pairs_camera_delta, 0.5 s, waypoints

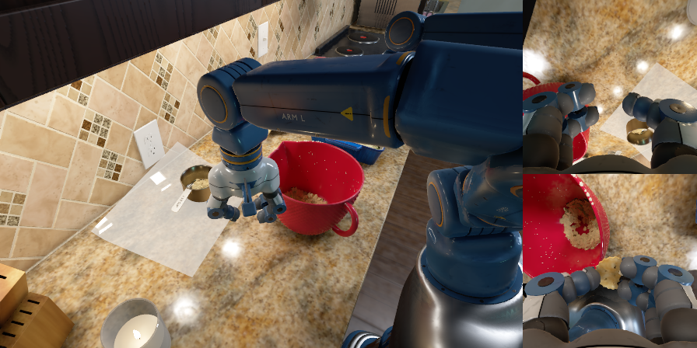R 228 -93 684, -25 81 54, 72 -22 66, 18, tips 0 -21 107, 15 19 109, -15 20 109. L -24 64 510, 4 75 66, -98 16 -12, 26, tips 0 25 108, 15 -24 110, -15 -23 109. Camera 1491, 1 -75 -66

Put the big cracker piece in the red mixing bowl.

R: position x=-87 y=+43 z=-38 rotation rx=-1.5 ry=-10.5 rz=-2.1 grip=-15 thumb thumb_x=+0 thumb_y=+2 thumb_z=-1 index index_x=+0 index_y=-2 index_z=-1 middle middle_x=+0 middle_y=-3 middle_z=-1 | L: position x=+0 y=+0 z=+0 grip=+1 thumb thumb_x=+0 thumb_y=+0 thumb_z=+0 index index_x=+0 index_y=+0 index_z=+0 middle middle_x=+0 middle_y=+0 middle_z=+0
